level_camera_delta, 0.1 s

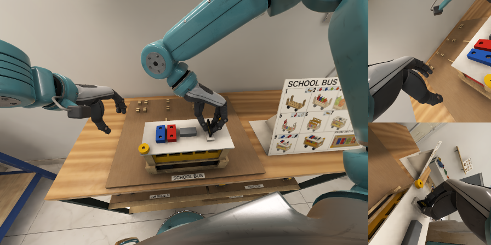R 78 289 226, 12 94 -33, 99 -11 2, 5, tips 16 34 124, 24 53 125, 6 55 125. L -206 271 241, -1 100 0, -14 0 -99, 63, tips 15 -7 124, 24 -86 125, 7 -86 125. Base. Head -16 50. Camera 485, 0 77 64, 100 0 0

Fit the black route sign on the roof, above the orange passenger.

R500495500500500500506t500498500i500505500m500505500 L500500500500500500501t500500500i500500500m500500500 B500500500 E501500
